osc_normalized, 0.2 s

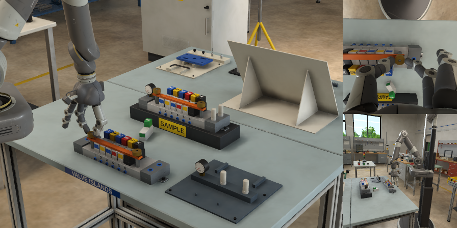R 385 104 100, 0 0 -100, -35 94 0, 25, tips 0 -25 176, 30 101 174, 0 23 178, -30 99 175. Base. Camera -142 -1549 938, 41 81 -42, 89 -46 -2

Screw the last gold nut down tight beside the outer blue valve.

[0.001, -0.001, 0.020, 0.000, 0.000, -0.446, 0.61, 0.000, -0.010, -0.001, 0.000, 0.000, 0.000, 0.000, 0.019, -0.002, 0.000, 0.000, 0.000, 0.000, 0.000, 0.000]
